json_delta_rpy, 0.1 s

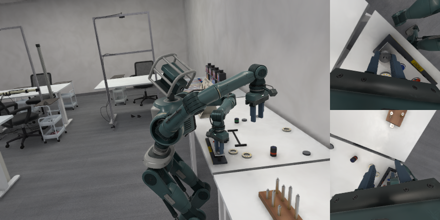R 499 -245 328, 1 1 -100, -57 -82 -1, 49. L 313 -121 78, 0 0 -100, -73 69 0, 27. Base. Camera 439 -1316 747, -31 89 -32, 95 29 -11

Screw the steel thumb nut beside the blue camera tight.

{"left": {"rotation": {"roll": -0.1, "pitch": 0.0, "yaw": -10.8}, "grip": 0.20}}
